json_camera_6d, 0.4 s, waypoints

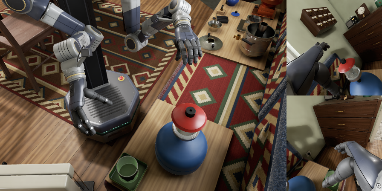R -137 68 679, 66 64 38, -37 73 -58, 96, tips 15 -12 123, 21 106 124, 3 106 125, -12 107 121, -28 103 103. L 139 -113 761, 4 97 23, -3 -23 97, 96, tips 16 36 106, 21 -130 107, 4 -130 108, -13 -131 105, -30 -123 85. Base. Camera 976, -1 -63 -78
{"right": {"position": [-0.137, 0.068, 0.679], "rotation": [0.650, -0.243, -0.720, -0.368, 0.729, -0.578], "gripper": 0.096, "thumb": [0.015, -0.012, 0.123], "index": [0.021, 0.106, 0.124], "middle": [0.003, 0.106, 0.125], "ring": [-0.012, 0.107, 0.121], "little": [-0.028, 0.103, 0.103]}, "left": {"position": [0.139, -0.113, 0.761], "rotation": [-0.999, 0.046, -0.017, -0.027, -0.231, 0.973], "gripper": 0.096, "thumb": [0.016, 0.036, 0.106], "index": [0.021, -0.130, 0.107], "middle": [0.004, -0.130, 0.108], "ring": [-0.013, -0.131, 0.105], "little": [-0.030, -0.123, 0.085]}, "base": [0.000, 0.000, 0.000]}

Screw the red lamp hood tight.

{"done": true}
